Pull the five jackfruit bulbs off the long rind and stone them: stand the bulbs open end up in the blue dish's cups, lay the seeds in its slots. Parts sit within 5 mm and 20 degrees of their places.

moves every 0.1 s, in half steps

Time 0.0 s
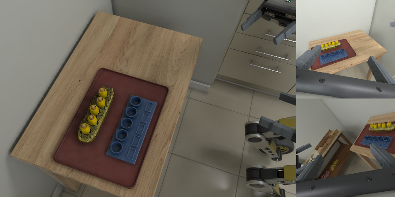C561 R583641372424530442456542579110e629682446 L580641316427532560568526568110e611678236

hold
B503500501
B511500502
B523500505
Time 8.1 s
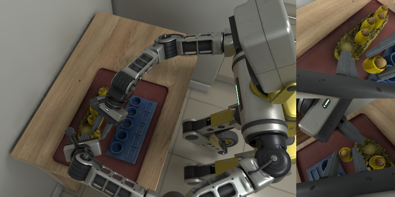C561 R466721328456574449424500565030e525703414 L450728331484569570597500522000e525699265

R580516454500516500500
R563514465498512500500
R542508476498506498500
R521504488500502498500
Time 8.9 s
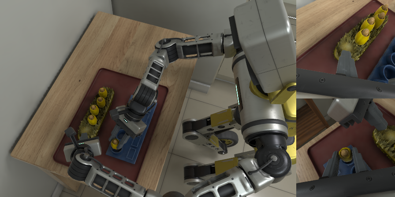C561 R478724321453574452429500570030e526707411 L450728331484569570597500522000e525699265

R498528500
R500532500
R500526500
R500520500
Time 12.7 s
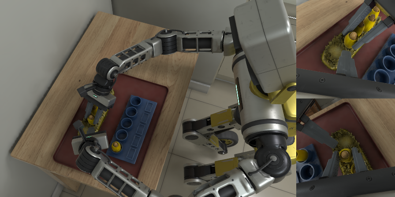C561 R454727345466580451418500557031e526702418 L455728337484569570598500522000e526700262

hold
hold
R500500500500500500490
hold
hold
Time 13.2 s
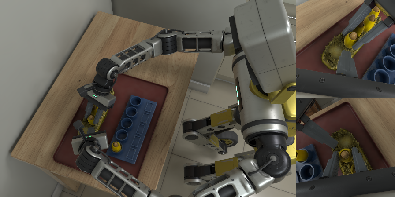C561 R454727345466580451418500557030e526702418 L455728337484569571598500522000e526700262

R500484500
R500468500
R507458497
R518468492500504500500 L500506500
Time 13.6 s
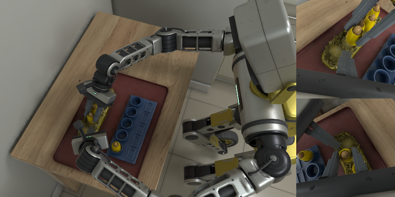C561 R455721345466580451418500557030e525699418 L455728337484569571598500521000e526700263

R545488479498510500500e506514511
R573508465500514500500
R591520458500518500500
R593520457500518500500
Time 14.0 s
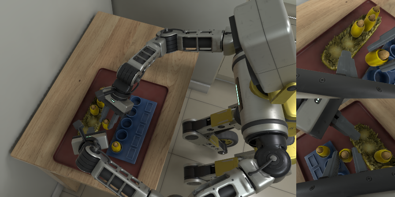C561 R474722336459579455426499567030e527704421 L455728337484569571598500521000e526700263

R577518464498514498500
R555512473498510498500
R530506486
R509502496500502500500
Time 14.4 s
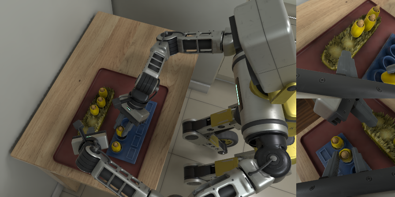C561 R482724333457579457429500571030e527706420 L455728337484569571598500521000e526700263

hold
hold
R500514500
R500528500
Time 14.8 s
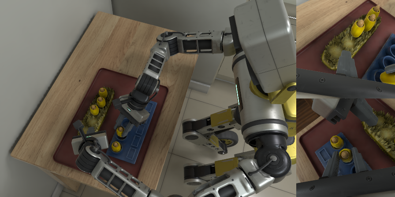C561 R482726333457579457429500571030e528707420 L455728337484569571598500521000e526700263

R500532500
R500526498
R500520500
R498512500500500500514
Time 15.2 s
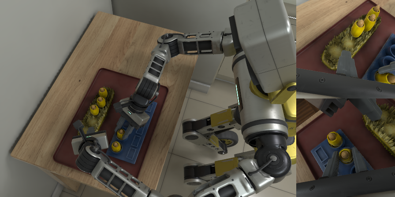C561 R482731333457579457429500571030e529710421 L455728337484569571598500521000e526700263

R498506500
hold
hold
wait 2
R500482500
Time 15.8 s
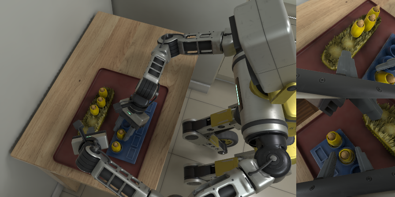C561 R482731332457579457429500571044e529710421 L455728337484569571598500521000e526700263

R500462500 L500504500
R498438502500498500500 L500496500
R492430507 L500486500
R475446523500494500500 L497478505
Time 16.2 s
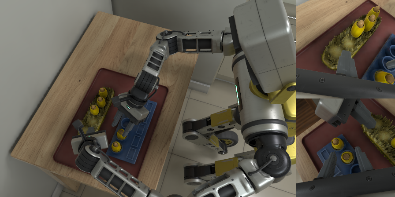C561 R481720333457579457429500570044e527704420 L455727337484570570598500522000e526700263

R454474541498490502500 L493476515
R436492558497488503500 L479486540
R427498564497486503500 L469496559
R424498567495486503500 L472502555
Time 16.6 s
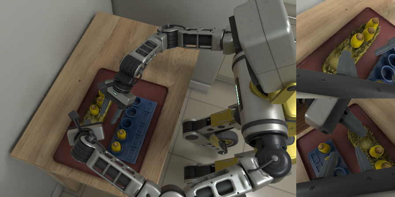C561 R469716344460578452423500564044e528702426 L451724345485570570598500521000e522697271

R429498564495486503500 L480500535
R444498549497488503500 L490500516
R462500533499492504500
R482502517500496502500
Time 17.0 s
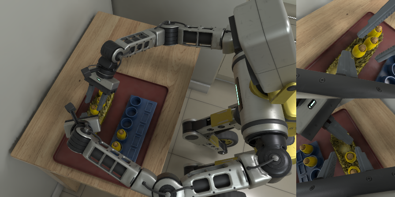C561 R456716355463576446418500557044e528700428 L448724349485570570598500521000e520696277

R494500507
hold
hold
R500520500500502500500 L500508500
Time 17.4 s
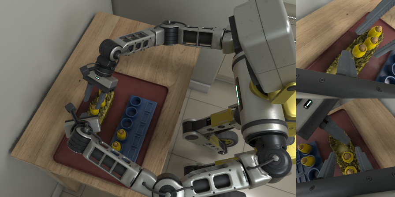C561 R456716356463576446417500556044e528700428 L448724349484570570598500521000e520696277

R500540500 L500518500
R500546500500502500500 L500522500
R500536500 L500518502500502500500
R500528500 L500512502
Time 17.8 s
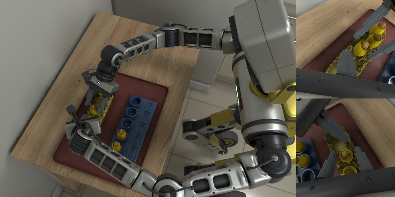C561 R456724356463576446418500557044e529704429 L448728349485570570598500521000e520697278

R500520500 L500508500
hold
L500506500
R500500500500500500479 L500506500
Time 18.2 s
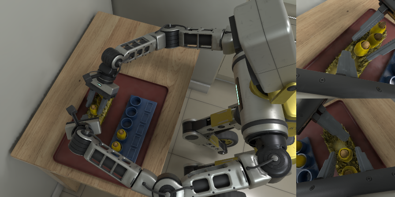C561 R456727356463576446418500557044e530706429 L448728349485569571598500521000e520698278

hold
hold
hold
hold
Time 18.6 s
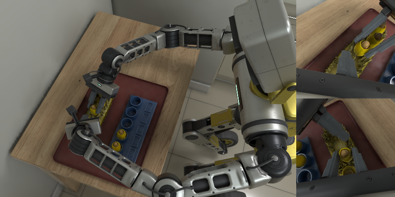C561 R456727356463576446418500557030e530706429 L448728349485569571598500521000e520698278

hold
R500488500500500500490
R500476500
R500458498
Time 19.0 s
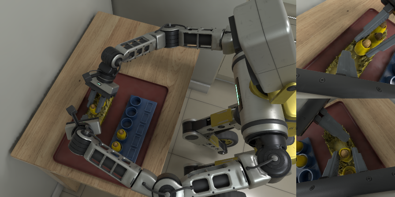C561 R456724356462576446418500557030e529704429 L448729349485569570598500521000e520698278

R507462497500502500500
R529478490500506500500
R551498482500508500500
R571512473500510498500e515526517
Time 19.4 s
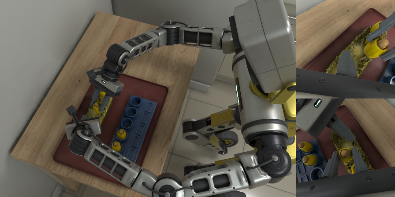C561 R462720354460576448420499560030e530703431 L448729349485569570598500521000e520698278

R584516469500514498500
R589518468500514500500
R584516469500514500500
R567512476500510498500
